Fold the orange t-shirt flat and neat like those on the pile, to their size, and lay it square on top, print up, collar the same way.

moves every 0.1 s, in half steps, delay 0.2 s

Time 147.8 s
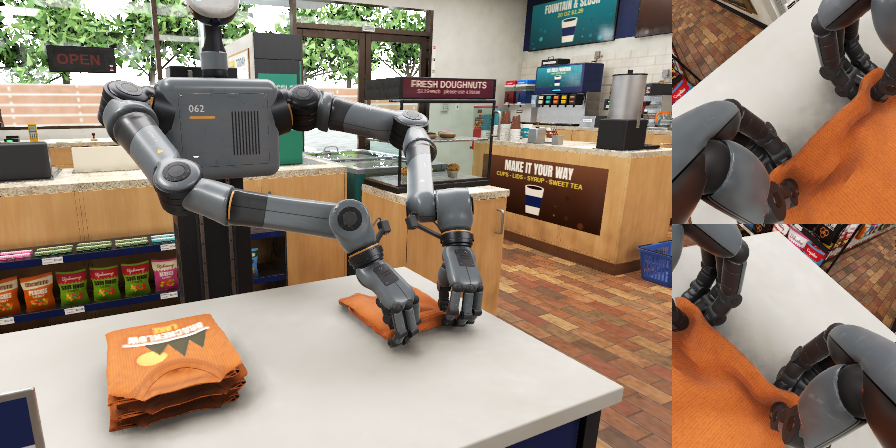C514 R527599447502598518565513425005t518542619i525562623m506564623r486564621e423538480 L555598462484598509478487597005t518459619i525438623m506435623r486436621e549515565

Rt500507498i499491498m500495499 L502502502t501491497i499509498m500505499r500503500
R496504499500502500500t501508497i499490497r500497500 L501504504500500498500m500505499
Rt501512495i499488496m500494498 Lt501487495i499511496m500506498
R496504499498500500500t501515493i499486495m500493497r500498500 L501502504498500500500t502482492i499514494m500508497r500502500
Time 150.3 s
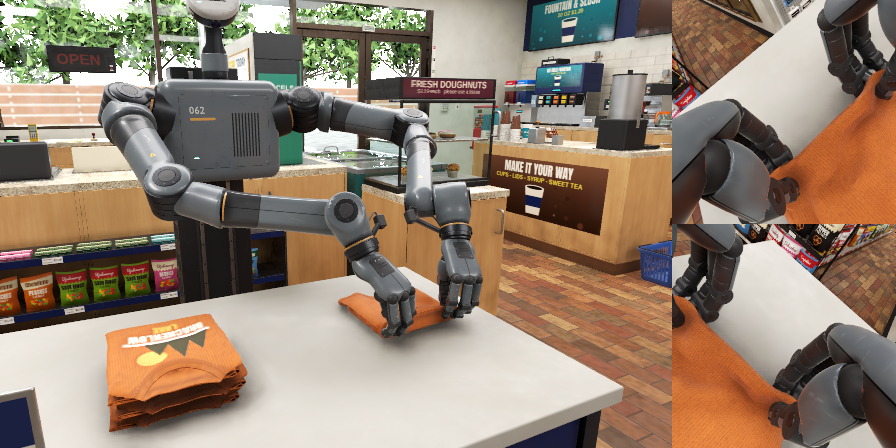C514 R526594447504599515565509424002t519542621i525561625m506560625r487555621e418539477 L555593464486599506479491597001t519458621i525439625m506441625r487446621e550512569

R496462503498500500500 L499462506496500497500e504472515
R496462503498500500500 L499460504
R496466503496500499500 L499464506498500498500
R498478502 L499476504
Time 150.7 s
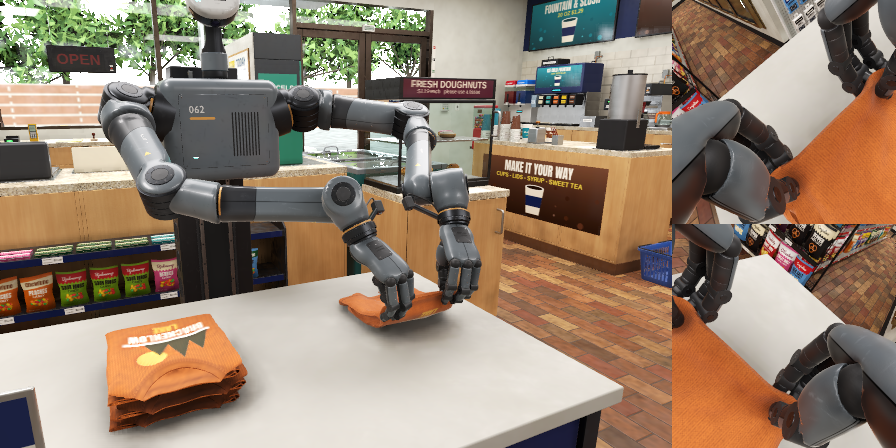C514 R525587448505599513565506424002t519542621i525561625m506560625r487555621e417538475 L554586465487599503478494597001t519457621i525439625m506441625r487447621e550508572

R498492500500500500500
hold
hold
hold
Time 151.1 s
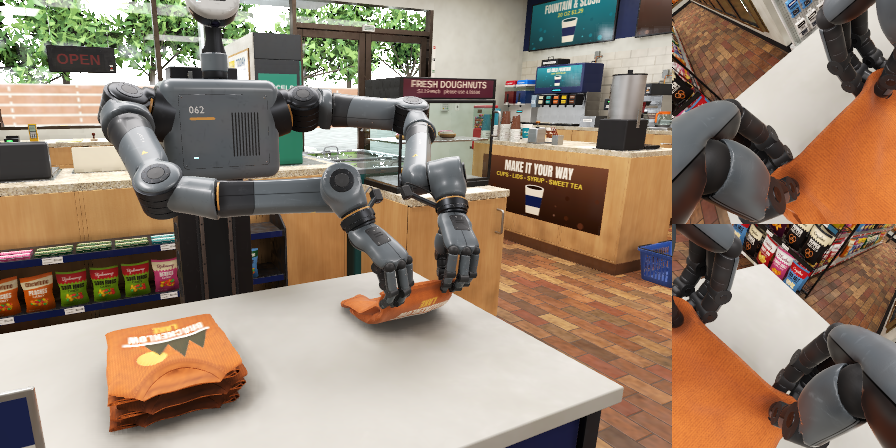C514 R525583449506599511565505424002t519542621i525561625m506560625r487555621e416538474 L554582465488599503478495597001t519458621i525439625m506441625r487447621e551506574

R495480505498500500500 L499478506498500500500
R492460511 L497458510496500499500
R492452513496500497500 L496450514
R492454513 L496450514496498497500
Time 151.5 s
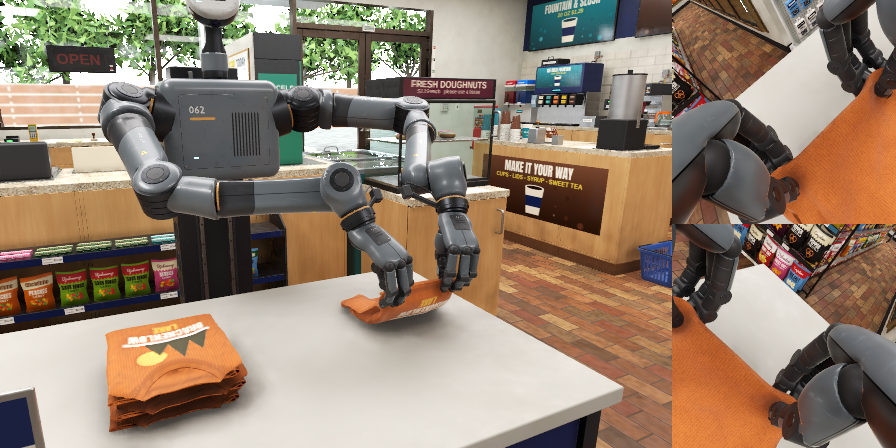C514 R525581449506599511565505424002t519542621i525561625m506560625r487555621e415538474 L554580466488599502478495598001t519458621i525439625m506441625r487447621e551505574

R492454511498500500500 L496452514
R492454511496500499500 L496452512498500498500
R492454511e494486487 L496450512496500497500
R492452513496500497500e494484485 L494450513
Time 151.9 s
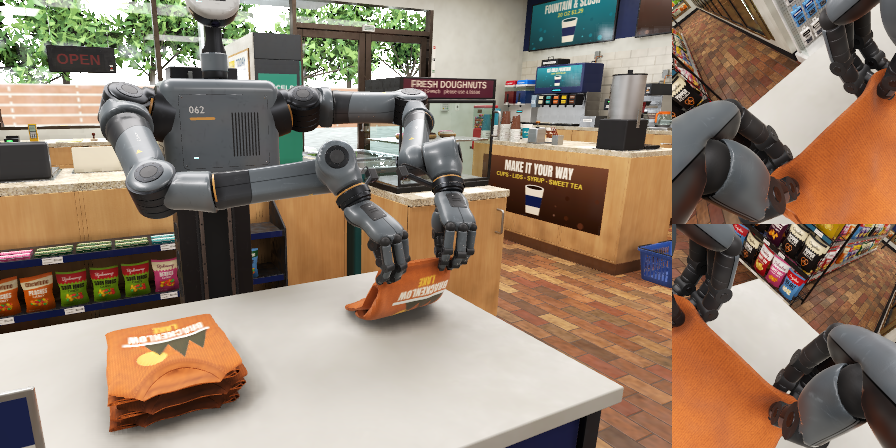C514 R523571452507599509565502424002t519542621i525561625m506560625r487555621e414537472 L552570468489599500478498597001t519457621i525439625m506441625r487447621e551499580

R490452515496500497500e492480483 L494450515496500499500
R488454517496500499500e494482485 L494450517496500497500
R489454519496500499500e495486489 L491452519494500497500
R489454519494500497500 L491452519494500497500
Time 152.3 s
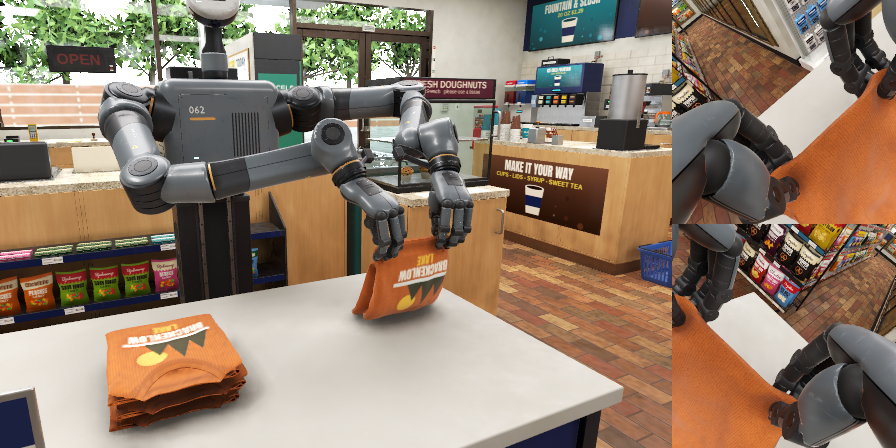C514 R522560455509599506565498424002t519542621i525561625m506560625r487555621e412533468 L551559471490599497478501597001t519457621i525439625m506441625r487447621e549492586

R489452519494500497500 L493452519494500497500
R489454519494500497500 L491450519496500497500
R490454517 L491450519496500497500
R488454515496500499500 L492452517494500497500
